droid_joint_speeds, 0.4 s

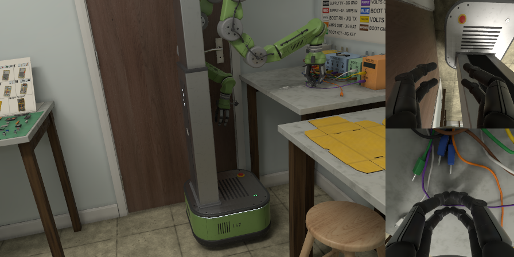R joints 4 -14 41 87 118 150 159, 439 -219 874, 0 0 -100, 72 -70 0, 0, tips 18 -6 147, 18 7 147, -18 7 148, -18 -6 148. L joints -9 -36 -8 98 159 81 -105, 56 192 600, -25 0 -97, 0 -100 0, 50, tips 18 33 146, 18 -33 146, -18 -33 146, -18 33 146. Torso joints 748. Base. Camera -407 -1714 1305, 14 93 -35, 98 -19 -10

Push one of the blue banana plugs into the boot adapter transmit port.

[-0.04, 0.09, -0.05, -0.05, 0.01, -0.02, 0.05, 1.00, 0.000, -0.007, -0.004, 0.000, 0.008, -0.004, 0.000, 0.001, -0.003, 0.000, -0.004, -0.004, 0.01, 0.00, 0.00, 0.00, 0.00, 0.00, -0.01, 0.60, 0.000, 0.000, 0.000, 0.000, 0.000, 0.000, 0.000, 0.000, 0.000, 0.000, 0.000, 0.000, 0.000, 0.000, 0.000, 0.000]
